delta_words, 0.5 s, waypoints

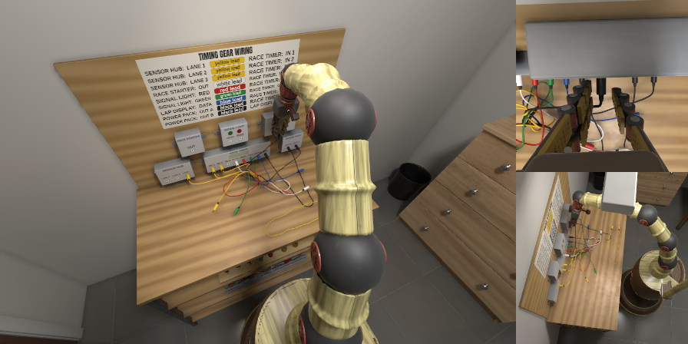R 97 572 757, -8 98 19, 92 0 38, 28. Base. Head -22 48. Camera 779, 0 74 67, 100 0 0

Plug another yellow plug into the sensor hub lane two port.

R right 15 up 23 near 59 ccw 3 B500500500 E501500
